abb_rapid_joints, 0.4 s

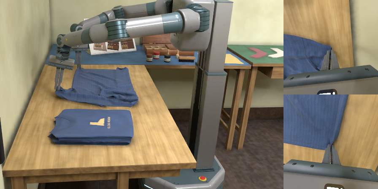R joints 75 42 -92 74 83 -77 -57, 684 -357 22, -4 0 -100, 100 -1 -4, 4. L joints 85 16 -106 61 86 -64 -44, 793 122 58, 19 0 -98, 98 -5 19, 4. Torso joints 745. Base. Camera 638 1857 710, -17 -91 -37, -99 16 5
T_ROB_R: MoveAbsJ [75.0,42.5,-91.5,73.9,83.5,-77.2,-57.0], vmax, fine, tool0;
T_ROB_R: g_MoveTo 3.8;
T_ROB_L: MoveAbsJ [85.2,16.2,-106.2,61.4,85.6,-64.4,-44.4], vmax, fine, tool0;
T_ROB_L: g_MoveTo 4.2;
Set_torso [744.8];
Set_base [0.0,0.0,0.0];

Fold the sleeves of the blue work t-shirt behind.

T_ROB_R: MoveAbsJ [76.8,44.3,-90.9,77.6,83.9,-79.5,-55.5], vmax, fine, tool0;
T_ROB_R: g_MoveTo 4.3;
T_ROB_L: MoveAbsJ [89.7,19.0,-105.3,68.8,88.7,-70.1,-41.8], vmax, fine, tool0;
T_ROB_L: g_MoveTo 5.0;
Set_torso [743.6];
Set_base [0.2,0.1,0.0];
